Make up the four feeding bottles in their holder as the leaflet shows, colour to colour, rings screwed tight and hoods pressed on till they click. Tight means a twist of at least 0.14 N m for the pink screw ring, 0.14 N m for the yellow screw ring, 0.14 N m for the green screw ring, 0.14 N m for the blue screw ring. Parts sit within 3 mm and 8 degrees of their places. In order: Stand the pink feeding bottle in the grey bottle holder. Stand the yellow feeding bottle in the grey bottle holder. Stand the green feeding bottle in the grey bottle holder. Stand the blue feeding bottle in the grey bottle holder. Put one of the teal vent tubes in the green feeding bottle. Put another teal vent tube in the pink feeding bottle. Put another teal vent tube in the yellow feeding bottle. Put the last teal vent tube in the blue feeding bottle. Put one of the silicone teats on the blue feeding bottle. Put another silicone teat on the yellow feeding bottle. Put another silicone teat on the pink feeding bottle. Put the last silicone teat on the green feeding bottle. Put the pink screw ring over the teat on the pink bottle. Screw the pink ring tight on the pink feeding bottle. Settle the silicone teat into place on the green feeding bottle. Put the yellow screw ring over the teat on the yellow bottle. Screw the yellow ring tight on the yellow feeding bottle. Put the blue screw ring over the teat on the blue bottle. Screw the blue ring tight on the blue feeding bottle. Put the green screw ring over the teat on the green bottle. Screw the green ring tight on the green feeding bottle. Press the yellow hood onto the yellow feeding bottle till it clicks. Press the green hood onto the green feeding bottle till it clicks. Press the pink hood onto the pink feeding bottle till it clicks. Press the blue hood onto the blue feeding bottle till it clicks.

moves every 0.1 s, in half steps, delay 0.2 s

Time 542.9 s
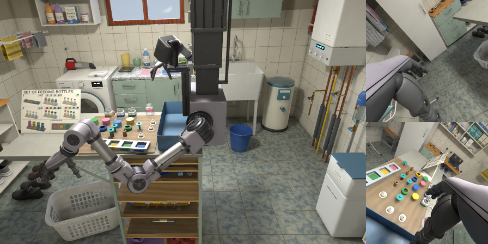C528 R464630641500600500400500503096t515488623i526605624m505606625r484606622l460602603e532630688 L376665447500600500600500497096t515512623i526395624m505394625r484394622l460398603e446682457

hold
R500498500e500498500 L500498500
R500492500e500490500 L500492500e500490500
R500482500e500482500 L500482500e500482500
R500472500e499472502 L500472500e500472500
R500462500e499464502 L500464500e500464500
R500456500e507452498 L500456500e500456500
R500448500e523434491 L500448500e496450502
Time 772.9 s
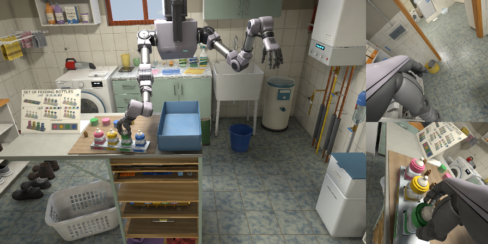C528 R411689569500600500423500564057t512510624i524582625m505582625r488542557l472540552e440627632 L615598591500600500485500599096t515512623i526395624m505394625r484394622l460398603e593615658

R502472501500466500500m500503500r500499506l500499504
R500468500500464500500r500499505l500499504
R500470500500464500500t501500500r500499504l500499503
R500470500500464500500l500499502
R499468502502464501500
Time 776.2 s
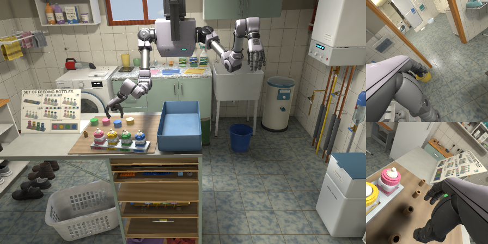C528 R391681611500600500400500498066t515506624i524587625m505587625r489540566l473538559e431657691 L591598586500600500502500600096t515512623i526395624m505394625r484394622l460398603e581615656

R526534577500440500500
R526534577501442498500
R526534577501442498500
R526534577500442500500
R525534572498446499500
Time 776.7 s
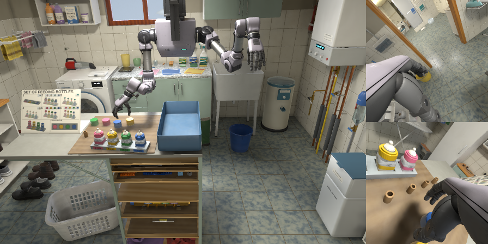C528 R398689631500600500416500446066t515506624i524587625m505587625r489540566l473538559e433665725 L591598586500600500502500600096t515512623i526395624m505394625r484394622l460398603e581615656

R517536554500458497500
R508534531500476497500
R504522514500490500500
R503510505
R501502498500500500500
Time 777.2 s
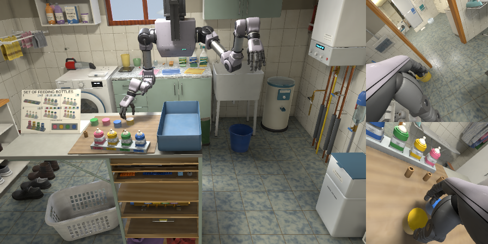C528 R402698645500600500441500419066t515506624i524587625m505587625r489540566l473538559e430663745 L591598586500600500502500600096t515512623i526395624m505394625r484394622l460398603e581615656

R498500499
R498502499
R500512500
R501524498
R500530500500500497500
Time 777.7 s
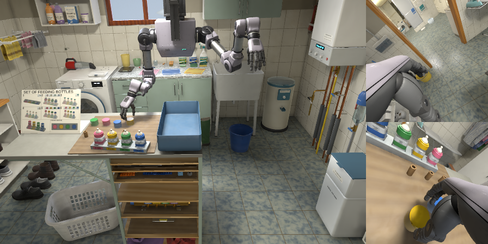C528 R402699645500600500441500419066t515506624i524587625m505587625r489540566l473538559e430663745 L591598586500600500502500600096t515512623i526395624m505394625r484394622l460398603e581615656

R498530499t500503500i500498500m500498500
R498520499t500506500i500495500m500495500
R501510498t500509500i499492500m500492500
Rt500511500i499490500m500490500
Rt500511500i499489500m500489500
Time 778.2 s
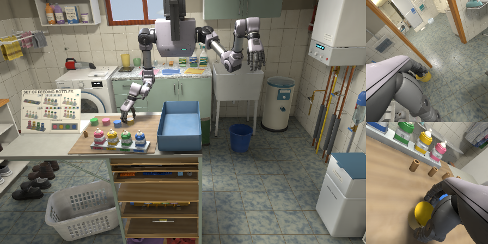C528 R402706645501600500441501419056t515511624i524582625m505583626r489540566l473538559e429663745 L591598586500600500502500600096t515512623i526395624m505394625r484394622l460398603e581615656

Rt500499500i500496500m500499500
Rt501513498i500495499m500495498r500500499l500500499
Rt502527494i499490498m500490496r500500497l500500497
Rt503537490i499485497m500484495
Rt503534490r500500497
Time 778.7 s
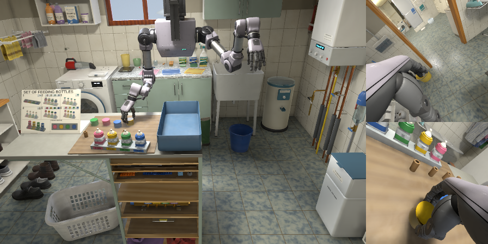C528 R402706645501600500441500419047t515516624i523577625m505578625r489540565l473538558e429663745 L591598586500600500502500600096t515512623i526395624m505394625r484394622l460398603e581615656

Rt504535490i498480496m500481495r500500497l500500498
R500498497m500480494l500500498
R497490482r500500497l500500498
R493478462i499482496m500482495l500501498
R488460431t504535489r500501497l500501498
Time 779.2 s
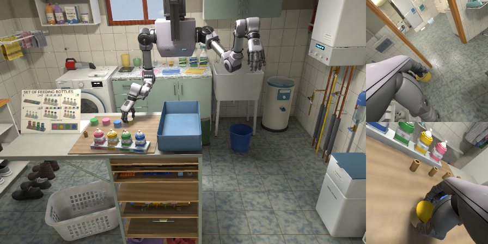C528 R402705645501600500441501419043t514518624i523576625m505576625r489540560l473538555e429663744 L591598586500600500502500600096t515512623i526395624m505394625r484394622l460398603e581615656

R484448410
R483438396
R483438394r500501499l500501499
R482436392500500503500
R482438395
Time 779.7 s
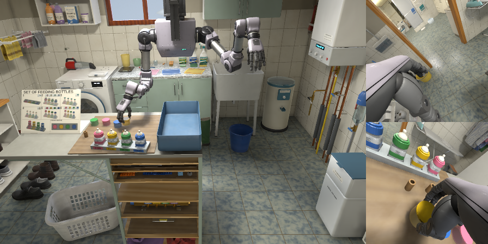C528 R399693624501600500441501419043t514518624i523576625m505576625r488541557l473539552e425664718 L591598586500600500502500600096t515512623i526395624m505394625r484394622l460398603e581615656

R483438394r500501499l500501499
R483438394
R483436394
R482438395
R482444395
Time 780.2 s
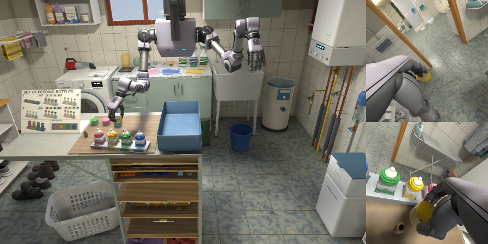C528 R394677595500600500441500419043t514518624i523576625m505576625r488543556l472540551e423654687 L591598586500600500502500600096t515512623i526395624m505394625r484394622l460398603e581615656

R484456402
R491504437
R495550472
R500568494
R500554500
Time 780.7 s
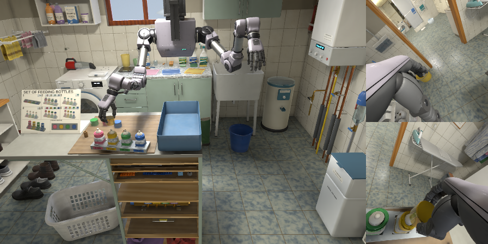C528 R390669573500600501441501419043t514518624i523576625m505576625r488543556l472540551e422642669 L591598586500600500502500600096t515512623i526395624m505394625r484394622l460398603e581615656

R502530501
hold
R500502500
hold
hold
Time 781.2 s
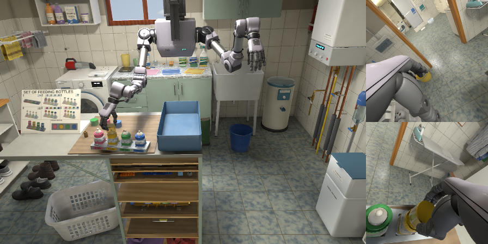C528 R391678572500600500441500419045t514517624i523576625m505577626r488543556l472540551e423643671 L591598586500600500502500600096t515512623i526395624m505394625r484394622l460398603e581615656

R500508500
R500518500t506537489
R502524501500498500500
R502522501
R500520500
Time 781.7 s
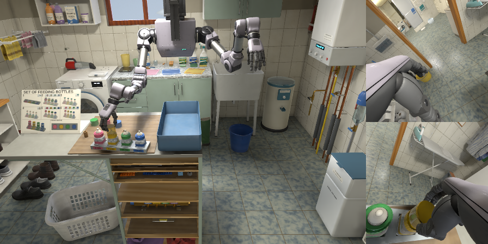C528 R390681572500600500441500419046t515516624i523577625m505577626r488543556l472540551e423644671 L591598586500600500502500600096t515512623i526395624m505394625r484394622l460398603e581615656

R500526503
R502526504
R500526506t502537489m500482494
hold
hold
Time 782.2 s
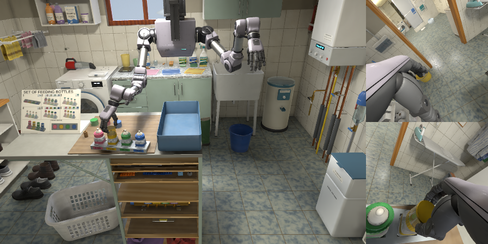C528 R390683572500600499442499419046t516515624i523576625m505576625r488543556l472540551e423644671 L591598586500600500502500600096t515512623i526395624m505394625r484394622l460398603e581615656

R502512504500500500500t502529494i499487498m500487497
R500502500t501510499i500496499m500496499
R500500500t501500500i500501500m500501500
Rt501500500
R500502500499498502500t501500500i500501500
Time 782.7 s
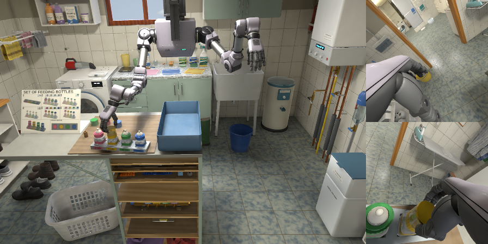C528 R390682572500600500442500419048t515513624i523576625m505577625r488543556l472540551e423643671 L591598586500600500502500600096t515512623i526395624m505394625r484394622l460398603e581615656

Rt500500499i500501500m500501500
Rt500498500i500503500m500503500
R500496500t500496500i500504500m500505500
R500480500t500494500i501507500m500507500r500498505l500499504
R496460505500502500500t500495500i501508500m500508500r500497506
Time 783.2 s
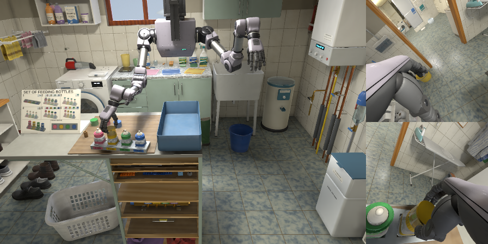C528 R390682572499600499442499418055t516510624i523580625m505580625r488543556l472540551e423644671 L591598586500600500502500600096t515512623i526395624m505394625r484394622l460398603e581615656

R482442524498506496500i500505500m500505500r500497507l500499504
R464436551497512495500t499499500r500499505l500499504
R451452582495518493500r500500504l500499504
R449476603497522492500l500499503
R451502613499524492500l500499502
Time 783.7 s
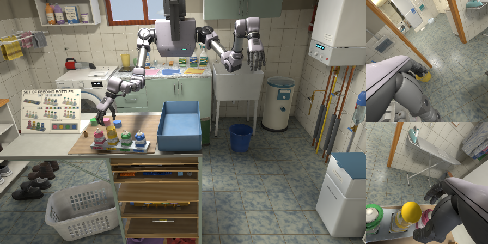C528 R384669581502600496436498423067t515506624i524587625m505587625r489540564l473539557e416647678 L591598586500600500502500600096t515512623i526395624m505394625r484394622l460398603e581615656

R452516617501526490500
R459530612504528493500
R459542612504528495500
R456550607505528497500
R451556600507526498500
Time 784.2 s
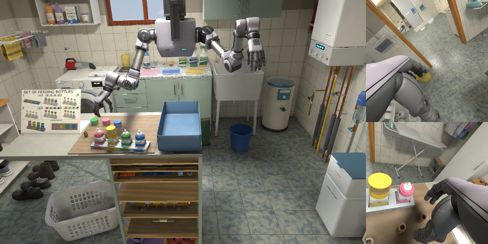C528 R373674611507600495420503441067t515506624i524587625m505587625r489540566l473538559e400655704 L591598586500600500502500600096t515512623i526395624m505394625r484394622l460398603e581615656

R446558594506526500500
R442558590504524501500
R430556585505522504500
R420552579505518507500
R411542564503514508500
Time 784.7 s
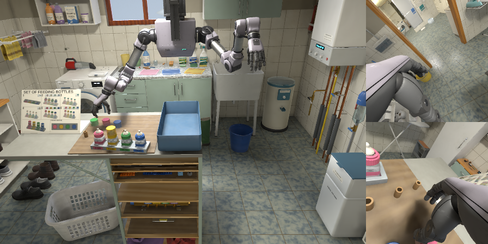C528 R355690637505600498408504462067t515506624i524587625m505587625r489540566l473538559e384650728 L591598586500600500502500600096t515512623i526395624m505394625r484394622l460398603e581615656

R410532550503508508500
R430528532503504505500
R457526516502502504500
R482520506
hold
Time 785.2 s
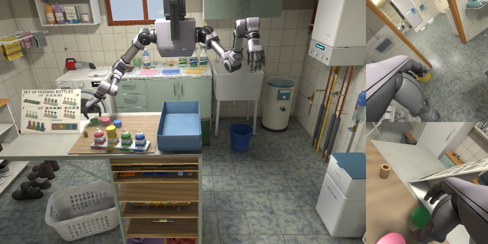C528 R338698647500600500406500467067t515506624i524587625m505587625r489540566l473538559e373641737 L591598586500600500502500600096t515512623i526395624m505394625r484394622l460398603e581615656

hold
hold
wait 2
R501500498
hold
hold
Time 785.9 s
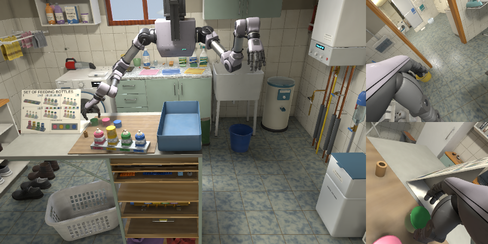C528 R337699647500600500405500467067t515506624i524587625m505587625r489540566l473538559e374641737 L591598586500600500502500600096t515512623i526395624m505394625r484394622l460398603e581615656

R500500500
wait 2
R500512500
R502524501
R503530503
R502528504t500503500i500498500m500498500
R500518503t500507500i499494500m500495500
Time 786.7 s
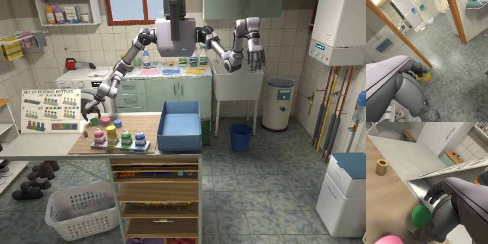C528 R338702647500600500405500467067t515506624i524587625m505587625r489540566l473538559e377644736 L591598586500600500502500600096t515512623i526395624m505394625r484394622l460398603e581615656

R500508500t500510500i499491500m500492500
Rt500511500i499490500m500490500
Rt500511500i499489500m500489500
R500500500t500499500i500499500m500496500
Rt501513499i500495500m500496499r500500499l500500499
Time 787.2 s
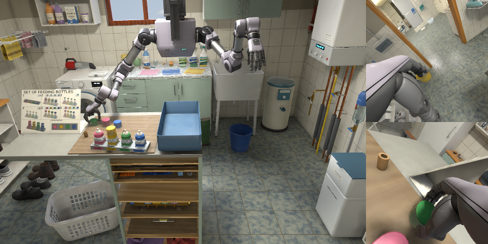C528 R338706647500600500405500467049t514514624i523578625m505579625r489540566l473538559e378645736 L591598586500600500502500600096t515512623i526395624m505394625r484394622l460398603e581615656

Rt503528494i499490498m500491497r500500497l500500497
Rt504537490i499484497m500486496
Ri499483496m500485495r500500497
Rt503535489i498479495m500481494r500500497l500500498
R500496500t503534490l500500498
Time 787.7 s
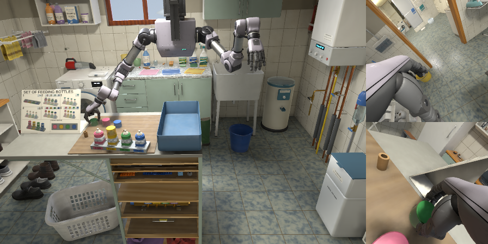C528 R338706647500600500405500467044t515518624i523577626m505578625r489540563l473538557e378645736 L591598586500600500502500600096t515512623i526395624m505394625r484394622l460398603e581615656

R503480497r500500497l500500498
R508458491500498500500r500501497l500501498
R526440470500490500500
R547432448500482500500t505535489i499482496r500501498l500501498
R567440428501478498500
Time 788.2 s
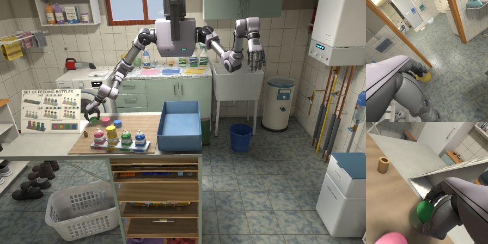C528 R339700646500600500406500466043t513518624i523575625m505577625r488540558l473538554e376643736 L591598586500600500502500600096t515512623i526395624m505394625r484394622l460398603e581615656

R579452417501474498500
R581460411500472500500r500501499l500501499
R581462411500472500500
R582460410500472500500
R584460411500472500500
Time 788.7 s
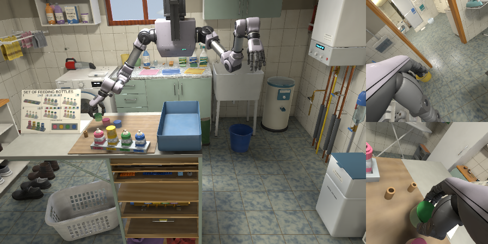C528 R360685624500600500417500444043t514518624i523576625m505577625r488542556l472540552e390654718 L591598586500600500502500600096t515512623i526395624m505394625r484394622l460398603e581615656

R584460411498472499500
R581460411498472499500
R581458411500472500500
R581460411500472500500
R583462413498472499500
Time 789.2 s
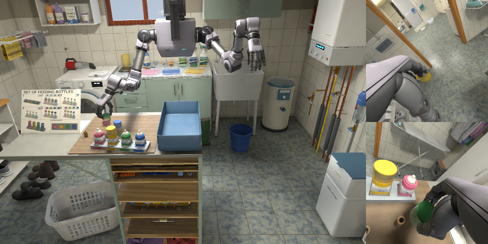C528 R379675603500600500432500427043t514518624i523576625m505577625r488542556l472540552e412655694 L591598586500600500502500600096t515512623i526395624m505394625r484394622l460398603e581615656

R583460413498472499500
R583460413500472500500
R578464414500474500500
R571484424497476500500
R560510436497480500500
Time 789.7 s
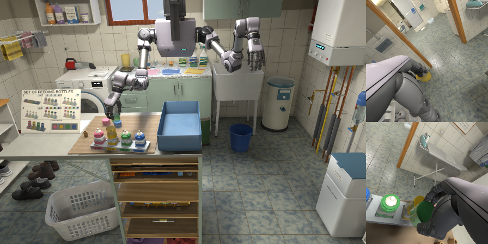C528 R401665580500600500453501412043t514518624i523576625m505577625r488542556l472540552e428646673 L591598586500600500502500600096t515512623i526395624m505394625r484394622l460398603e581615656

R537546463500488500500
R513568488
R499572502
R497556503
R497528500t506535489i498481496m500483495r500501500l500501499
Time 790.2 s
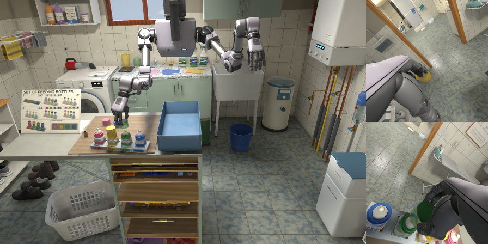C528 R412673569500600501464501407043t514518624i523576625m505577625r488542556l472540552e433643669 L591598586500600500502500600096t515512623i526395624m505394625r484394622l460398603e581615656

hold
hold
R500500500
R500502500
R502510501500498500500
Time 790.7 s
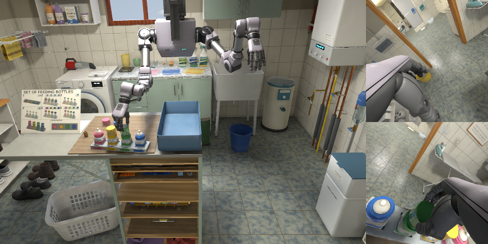C528 R411678569500600500464500407045t516517624i523577626m505577625r488543556l472541551e433644670 L591598586500600500502500600096t515512623i526395624m505394625r484394622l460398603e581615656

R503516503
R503522503
R502522501
R500522500499500502500t502537489
R502524501
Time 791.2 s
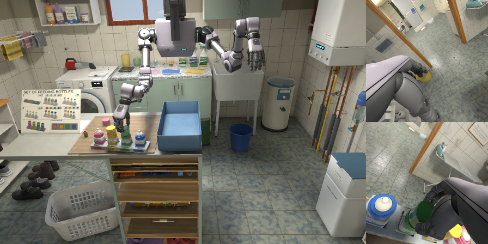C528 R412682569500600500464500407046t516516624i523577626m505577625r488543556l472541551e433644671 L591598586500600500502500600096t515512623i526395624m505394625r484394622l460398603e581615656

R502524504
R500524506
hold
hold
R500510503t501520497i499490499m500491498
R502500501t500501500i500500501m500499500
